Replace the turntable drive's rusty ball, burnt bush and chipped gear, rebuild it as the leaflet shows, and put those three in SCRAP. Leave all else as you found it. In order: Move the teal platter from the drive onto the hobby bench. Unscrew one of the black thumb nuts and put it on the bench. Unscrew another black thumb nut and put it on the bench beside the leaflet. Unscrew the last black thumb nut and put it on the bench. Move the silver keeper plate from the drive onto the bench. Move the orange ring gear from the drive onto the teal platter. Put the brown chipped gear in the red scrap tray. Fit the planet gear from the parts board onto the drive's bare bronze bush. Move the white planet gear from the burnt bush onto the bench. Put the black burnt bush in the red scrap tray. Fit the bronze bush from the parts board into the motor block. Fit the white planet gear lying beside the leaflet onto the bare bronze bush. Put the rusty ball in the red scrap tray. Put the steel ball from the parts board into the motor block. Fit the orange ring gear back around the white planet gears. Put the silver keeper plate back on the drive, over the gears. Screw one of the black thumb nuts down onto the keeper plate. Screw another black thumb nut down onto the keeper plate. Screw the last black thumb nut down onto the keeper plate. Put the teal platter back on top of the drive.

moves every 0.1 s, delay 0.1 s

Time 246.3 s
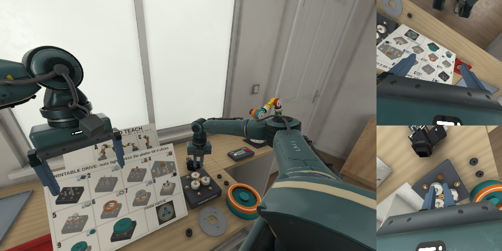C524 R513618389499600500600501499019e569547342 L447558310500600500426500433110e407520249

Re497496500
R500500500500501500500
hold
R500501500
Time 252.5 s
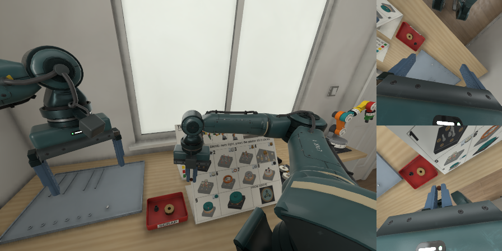C524 R503594342500600500599500490011e578542337 L447558310500600500426500433110e407520249

B511524509
B509520508
B507517507
B506513506
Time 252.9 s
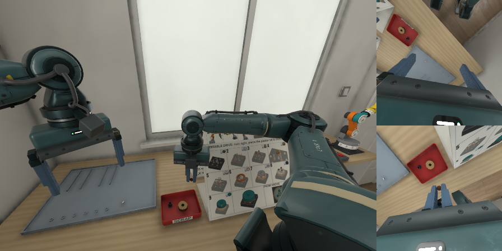C524 R503594342500600500599500490011e578542337 L448558310500600500426500433110e407520249

B504510504
B503506502
hold
hold
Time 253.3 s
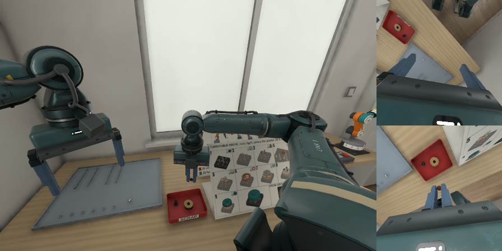C524 R503594342500600500599500490011e578542337 L448558310500600500426500433110e407520249

R499502501
R495513501500504500500
R489527502500508500500
R482544503500513500500
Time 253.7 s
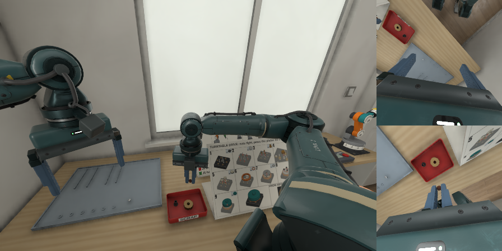C524 R501598343500600500599500486011e577542337 L447558310500600500426500433110e407520249

R477556504500516500500
R475561504500517500500
R477560504500516500500e466513513
R482550503500513500500
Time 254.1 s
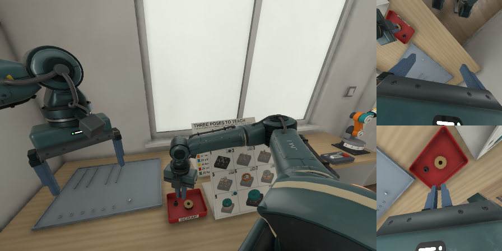C524 R492620344500600500594500465011e567546342 L447558310500600500426500433110e407520249

R487536503501509501500
R494519501501505501500
R498506501
hold
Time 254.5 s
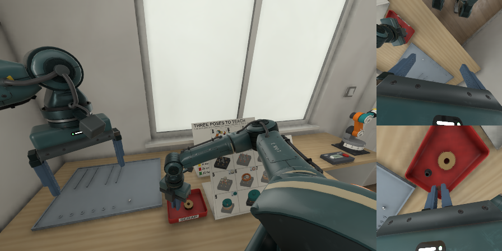C524 R488633345500600500589500454011e558551345 L447558310500600500426500433110e407520249

hold
R499509500
R499518500
R500521500
R500516500
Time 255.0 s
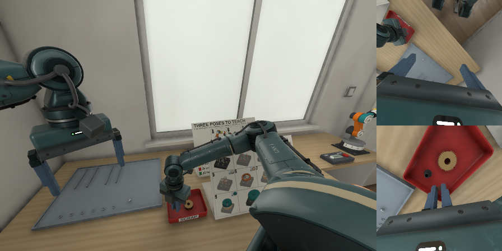C524 R487637345500600500589500454011e557553346 L447558310500600500426500433110e407520249

R500509500
R500505500500500500508
R500502500
hold
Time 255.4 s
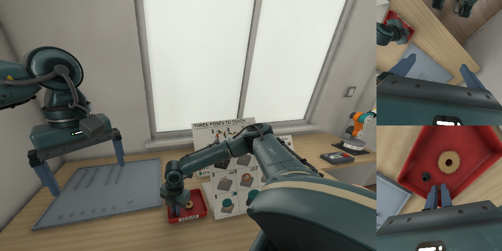C524 R487642345500600500589500454018e555555346 L447558310500600500426500433110e407520249

hold
R500499500
R500494500
R500487500
R500478500
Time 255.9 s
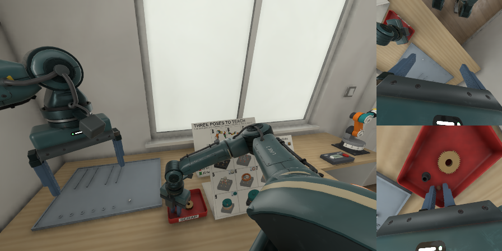C524 R488641345500600500589500455019e556554346 L447558310500600500426500433110e407520249

R498471501500502500508
R485471503500511500500e491487503
R470476507500523500500
R451487512499536500500
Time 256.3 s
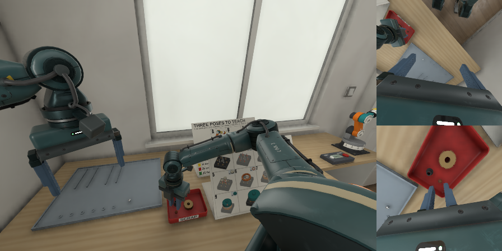C524 R484629346500600500584501446027e553549347 L447558310500600500426500433110e407520249

R439496515499545500500
R433503515500550500500
R432506515500551500500e433508494
R433510515500550500500e431511487
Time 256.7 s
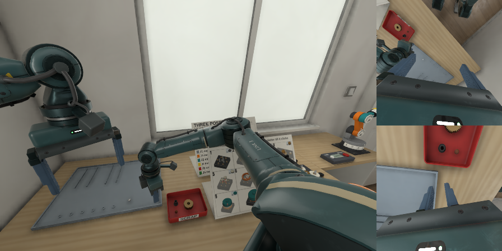C524 R459627352500600500534500406027e527551347 L448558310500600500426500433110e407519249

R438514515500547501500e435514481
R454519511500536501500
R470520508501523501500
R487515504501510500500
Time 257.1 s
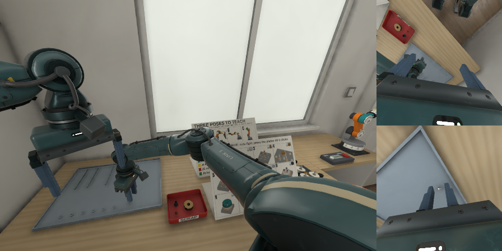C524 R437634358500600499476499403027e505559339 L447559310500600500426500433110e407520249

R496507502501503500500
hold
hold
hold
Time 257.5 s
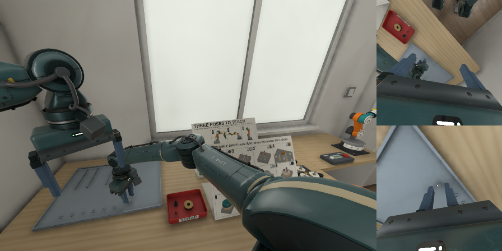C524 R434637358500600500471500404027e503560338 L447559310500600500426500433110e406520249

hold
R500501500500500500497
R500504501
R500506501
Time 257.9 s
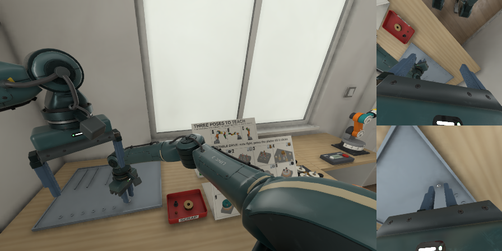C524 R434637359500600500471500404024e503560338 L447559310500600500426500433110e406520249

R500506501
R500505500
R500505500
R500506500
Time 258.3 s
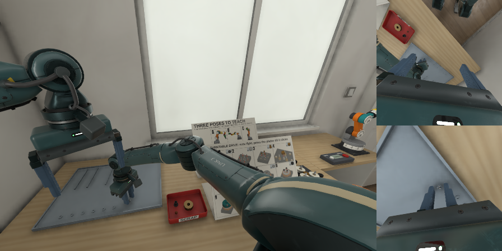C524 R434639359500600500471500404024e503562338 L447559310500600500426500433110e406520249

R500506500
R500506500
R500506500
R500506500
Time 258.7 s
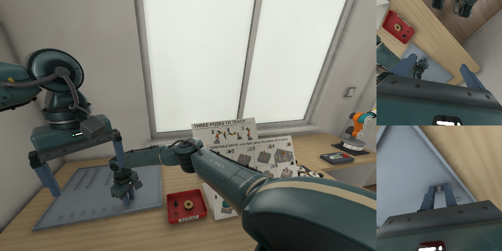C524 R434642359500600500471500404024e502563337 L447559310500600500426500433110e406520249

R500500500
hold
hold
hold
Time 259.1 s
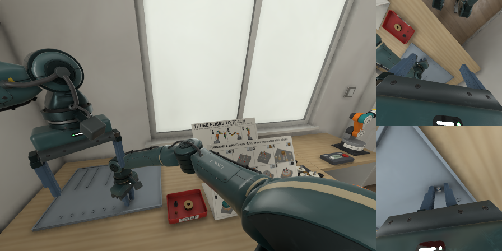C524 R434642359500600500471500404024e502563337 L447559310500600500426500433110e406520249

hold
hold
hold
R499498500
R499497501500500500485
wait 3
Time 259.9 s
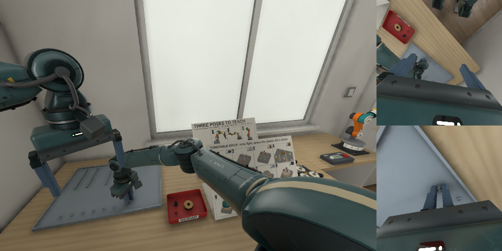C524 R434641359500600500471500404011e502563337 L447559310500600500426500433110e406520249

hold
R500497500
R500494500
R500490500
R502485499
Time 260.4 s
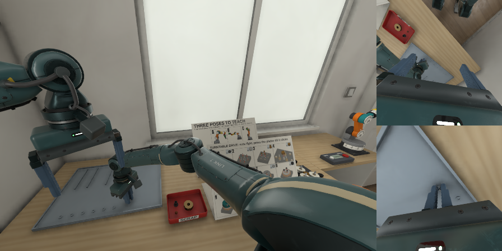C524 R434640359500600500471500404011e503562338 L447559310500600500426500433110e406520249

R510475498500504500500
R521466497500508500500
R537461495500514500500
R550460492500519500500e556472520
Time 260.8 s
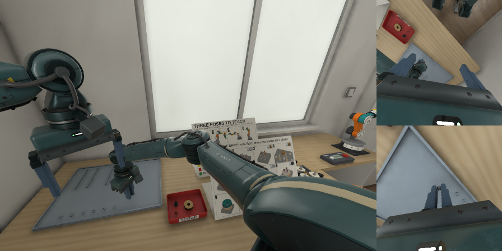C524 R440629358500600500463500407011e514554344 L447559310500600500426500433110e406520249

R557462490500522500500e563473515
R560464490499522500500e564477508
R559464490499522500500
R560466490499522499500
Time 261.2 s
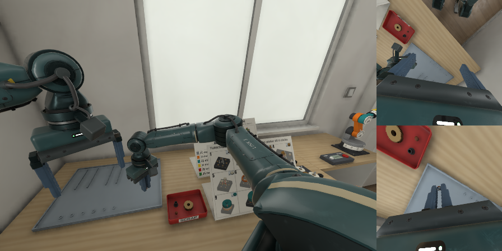C524 R463613354499600501437500422011e541545348 L447559310500600500426500433110e406521249

R560465489499523499500
R560465489499523499500
R560467490499523499500
R558472490499522499500
